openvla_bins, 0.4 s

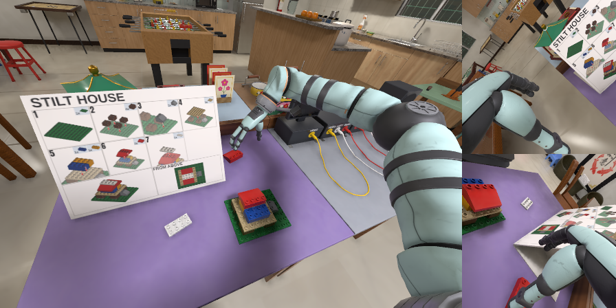R 53 -37 545, -10 72 68, -83 32 -45, 81, tips 13 -10 103, 18 89 104, 3 89 105. L -413 11 58, -10 71 69, 34 68 -65, 81, tips 13 10 103, 18 -89 104, 3 -90 105. Base. Head -21 29. Camera 1244, 10 -72 -69

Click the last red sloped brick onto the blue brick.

103 133 174 130 116 117 255 128 128 128 128 128 128 128 128 128 127 128 128 128 128 128 255 128 128 128 128 128 128 128 128 128 128 128 128 128 128
